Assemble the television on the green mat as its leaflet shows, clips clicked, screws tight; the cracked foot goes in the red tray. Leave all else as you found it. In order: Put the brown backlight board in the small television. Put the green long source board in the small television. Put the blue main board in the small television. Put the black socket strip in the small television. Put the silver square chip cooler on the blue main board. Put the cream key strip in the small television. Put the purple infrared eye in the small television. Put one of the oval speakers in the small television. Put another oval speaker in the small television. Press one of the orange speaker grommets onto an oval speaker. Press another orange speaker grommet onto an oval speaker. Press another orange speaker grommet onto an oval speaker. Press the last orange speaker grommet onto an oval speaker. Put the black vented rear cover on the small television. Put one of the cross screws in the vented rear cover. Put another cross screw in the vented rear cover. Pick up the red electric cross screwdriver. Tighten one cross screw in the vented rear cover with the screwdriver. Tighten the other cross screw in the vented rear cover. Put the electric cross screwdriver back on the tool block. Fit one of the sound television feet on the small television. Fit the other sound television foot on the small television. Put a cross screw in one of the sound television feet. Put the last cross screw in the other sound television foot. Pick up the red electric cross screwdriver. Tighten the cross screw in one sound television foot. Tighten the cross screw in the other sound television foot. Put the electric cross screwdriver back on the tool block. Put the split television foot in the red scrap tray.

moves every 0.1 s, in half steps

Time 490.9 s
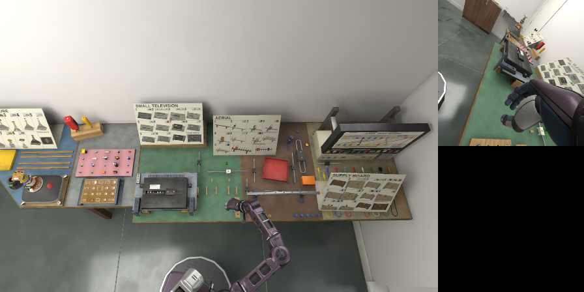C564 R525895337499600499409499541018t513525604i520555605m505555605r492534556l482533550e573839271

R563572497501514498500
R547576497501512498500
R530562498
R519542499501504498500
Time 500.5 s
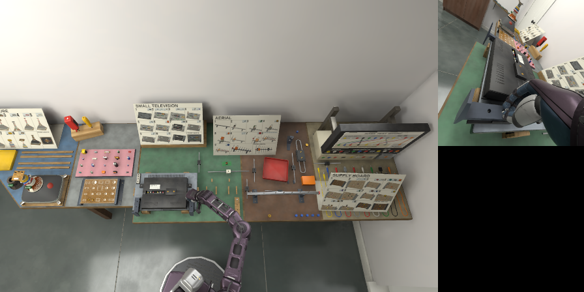C564 R466906353498600497412500548001t513532604i521547605m505544606r492535551l482533547e533845299

R501500498
hold
hold
R498500499
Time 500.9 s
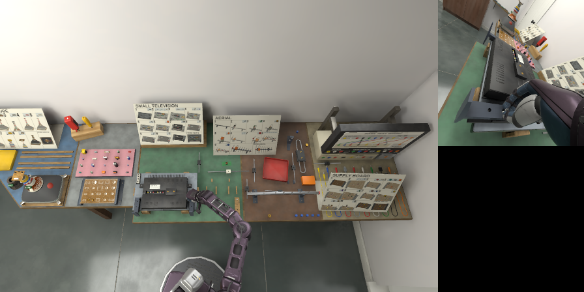C564 R466906353498600497412500548001t513532604i521547605m505544606r492535551l482533547e533845299

R496502498
R496502498
R498504499
hold
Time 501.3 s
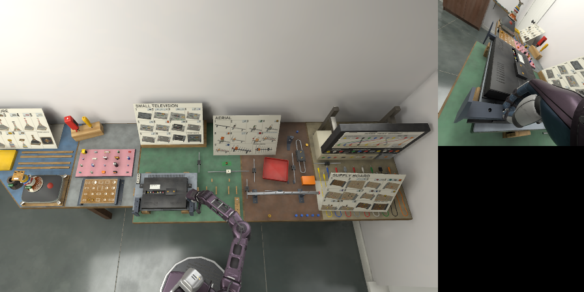C564 R466906353498600497412500548001t513532604i521547605m505544606r492535551l482533547e532846299

R498502499
R499504497
hold
R498500499
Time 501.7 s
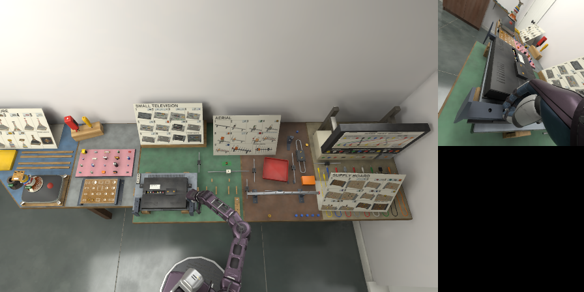C564 R466907353498600497412500548001t513532604i521547605m505544605r492535551l482533547e532846299

hold
hold
hold
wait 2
Rt501503499
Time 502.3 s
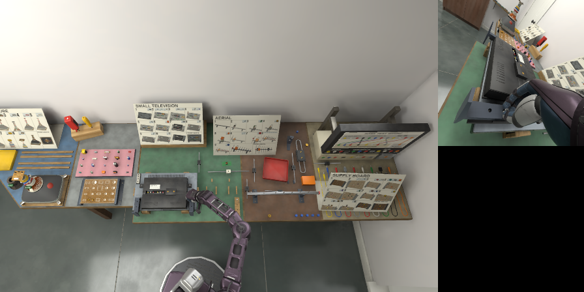C564 R466907353498600497412500548001t513532604i521547605m505543605r492535551l482533547e532846299

R499500497t500501500i500499500
Rt500499500i500501500m500501500
Rt500497500i500503500m500504500
Rt500495500i500505500m500505500
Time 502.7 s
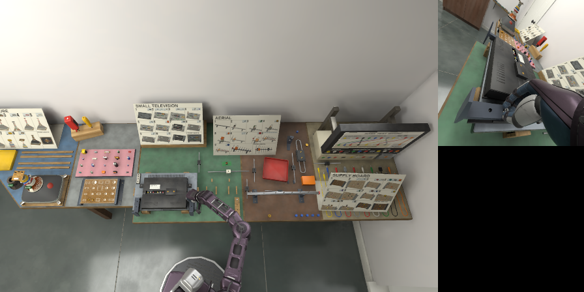C564 R466907353498600497412500548003t513530604i521548605m505544605r492535551l482533547e532846299

hold
Rm500503500
Rt500499500
R498496499t500501500
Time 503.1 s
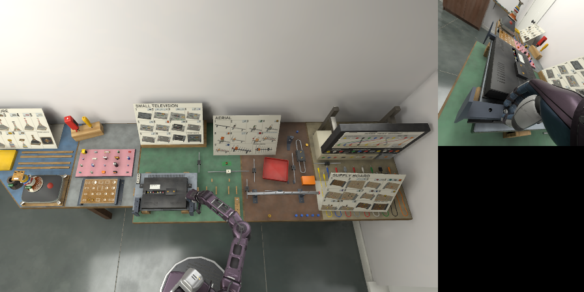C564 R466907353498600497412500548011t513526604i521552605m505549605r492535551l482533547e532846299

R498486499
R498472499m500503501r500500501l500500501
R498454499i499500500r500500502
R503438499r500499502
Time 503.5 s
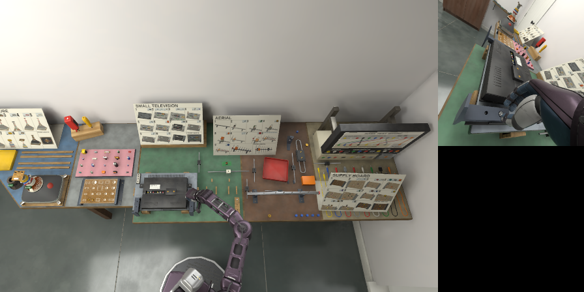C564 R466900353498600497413500548012t513527605i520552605m505551606r492534553l482533548e533843299

R515438501500504500500t500499500m500501500r500499502l500500501
R533454501501508498500r500500502l500500501
R556478504501514498500l500500501
R576498506500518500500l500500502e553486480
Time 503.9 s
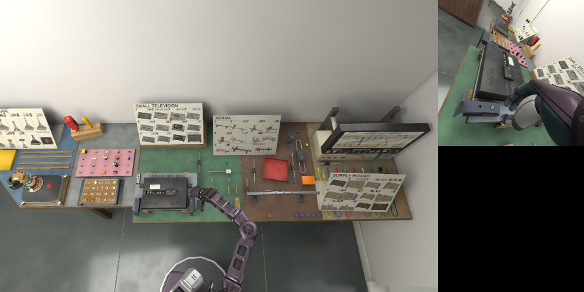C564 R474893354499600498416500554013t513526605i520552605m505552605r492534555l482533549e539837298

R597512508500522500500
R613518509501524498500
R623520510501526498500
R623520510501526498500
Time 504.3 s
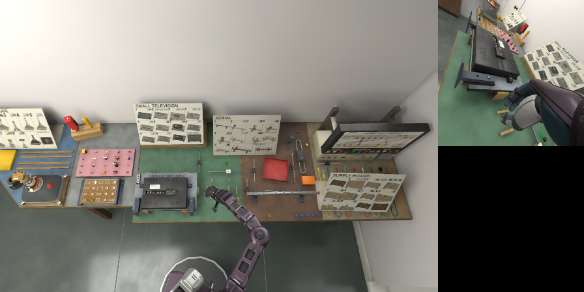C564 R493896356499600498424500565013t513526605i520552605m505552605r492534555l482533550e552838291

R621518511501528498500e553506462
R614518510501526498500e544504467
R597516508501522498500e535504471
R582516507501518498500e528506476
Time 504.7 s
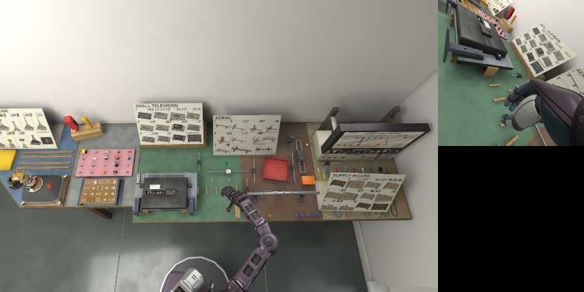C564 R517900358499600499438500578013t513526605i520552605m505552605r492534555l482533550e561839284

R571516506501516498500
R569520506501516498500
R563528505501514498500
R553538503501512498500
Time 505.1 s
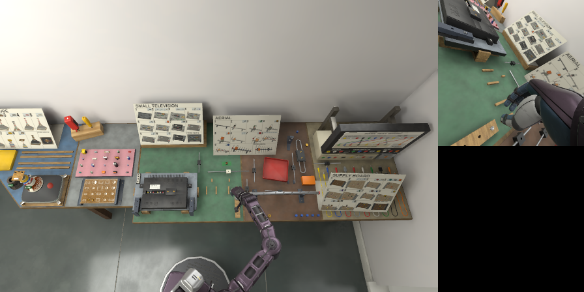C564 R531905359500600500446500584013t513526605i520552605m505552605r492534555l482533550e565841281

R535538502501508498500
R521530502501506498500
R509516500
R501506498
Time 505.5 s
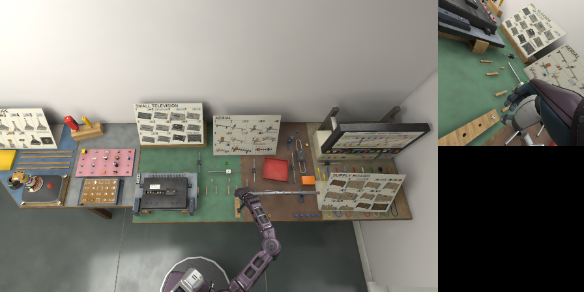C564 R535910359500600500449500586013t513526605i520552605m505552605r492534555l482533550e565845280

R498500499500500500500
hold
hold
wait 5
R496498500
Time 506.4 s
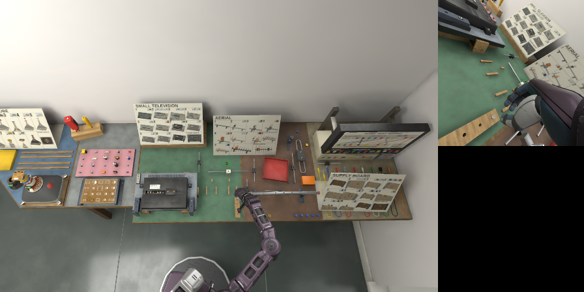C564 R535910359500600500449500586013t513526605i520552605m505552605r492534555l482533550e565845280

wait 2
R498498499
hold
R498502499t500497500i500503500m500504500
R498510499
R496526498
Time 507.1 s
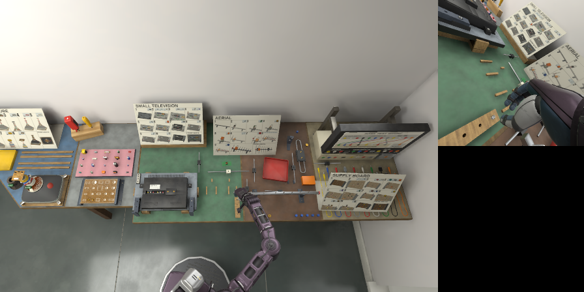C564 R535910359500600500449500586016t513525605i520554605m505554605r492534555l482533550e564846280

R496544500e483522502
R496556500
R496556500
R496548498
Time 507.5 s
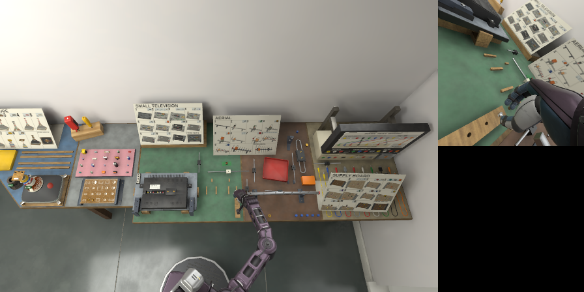C564 R534921360500600499448500586020t513523605i520555606m505556605r492534555l482533550e561851281

R499530497
R498516499
hold
hold
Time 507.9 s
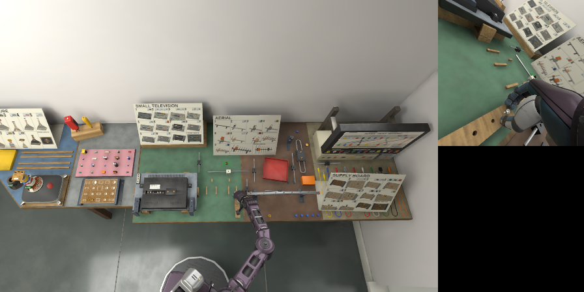C564 R534925360500600500448500586020t513523605i520555606m505556605r492534555l482533550e559855281

hold
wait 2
Rt500506500i500494500m500494500
R501500498
Ri500494500m500494500
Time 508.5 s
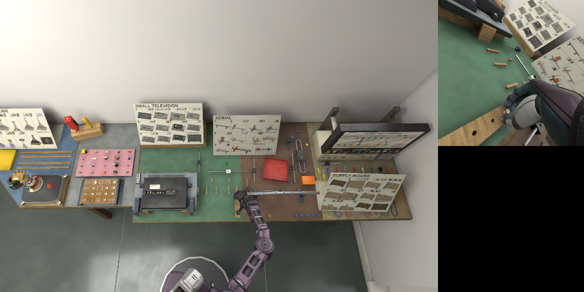C564 R535925360500600500449500586010t513528605i520550606m505551606r492534555l482533550e559855281

Rt500505500i500494500m500494500
Rt500505500i500494500m500494500
Rt500505500i500493500m500494500
Rt500502499i499498499m500498499
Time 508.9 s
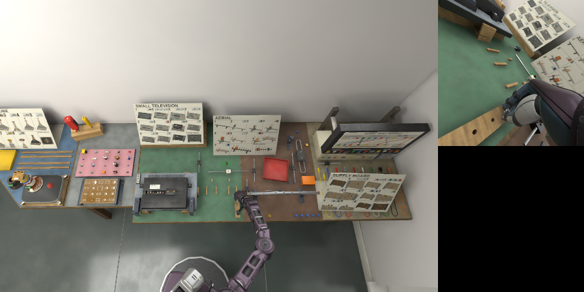C564 R535925360500600500449500586002t513531605i521545606m506546606r492534555l482533550e559855281

Rt500505498i499498498r500500499l500500499
Ri499499499r500500498l500500498
hold
Rt500504499m500498499r499500498l500500498
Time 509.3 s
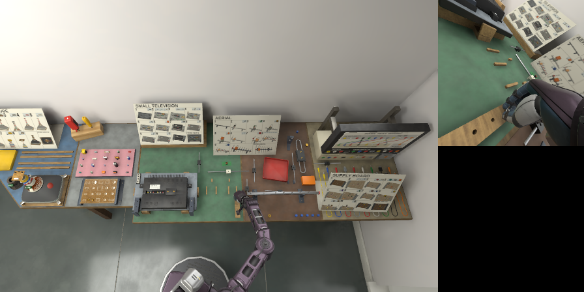C564 R535925360500600500449500586002t513532604i520546606m506547606r492534553l482533548e559855281

hold
hold
R498486499
R498470499
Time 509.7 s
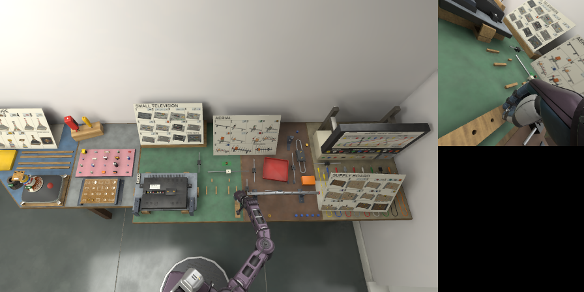C564 R535925360500600500449500586002t513532605i520546606m506547606r491534552l482533547e559854281

R496442500
R492418498e526444498
R480396499500498500500e526430498
R463386497500496500500e520428501
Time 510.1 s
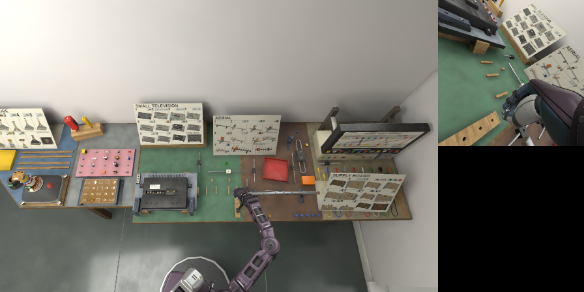C564 R533910360500600500448500586002t513532605i520546606m506547606r491534552l482533547e564845280

R446392495500496500500e510434507
R433402494500494500500
R418426493500494500500
R402444494499492502500
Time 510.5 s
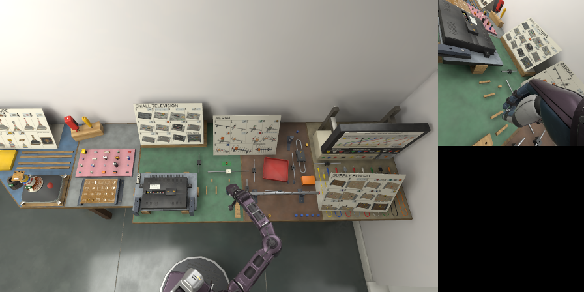C564 R519890359500600501445500583002t513532605i520546606m506547606r491534552l482533547e564833282

R387468491497490501500
R380484492500490500500e452480540
R372496490500488500500
R370498491500488500500
